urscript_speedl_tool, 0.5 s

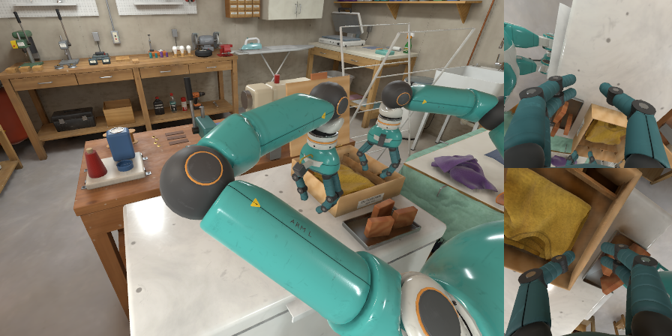R 380 443 700, 1 100 3, 82 0 -57, 38, tips 0 -28 145, 12 27 147, -12 27 146. L 142 394 489, 1 100 0, -67 1 74, 34, tips 0 26 146, 12 -25 146, -12 -25 147. Base. Camera 1424, 0 53 85, 100 0 0

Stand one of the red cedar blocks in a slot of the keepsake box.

speedl(in_tool([-0.051, 0.098, -0.001, -0.01, -0.04, 0.62]), a=5) # right
rq_move(178) # right
set_thumb([0.000, 0.000, 0.000]) # right
set_index([0.000, 0.000, 0.000]) # right
set_middle([0.000, 0.000, 0.000]) # right
speedl(in_tool([0.000, 0.000, 0.000, 0.00, 0.00, 0.00]), a=5) # left
rq_move(186) # left
set_thumb([0.000, 0.000, 0.000]) # left
set_index([0.000, 0.000, 0.000]) # left
set_middle([0.000, 0.000, 0.000]) # left
set_base([0.000, 0.000, 0.000])
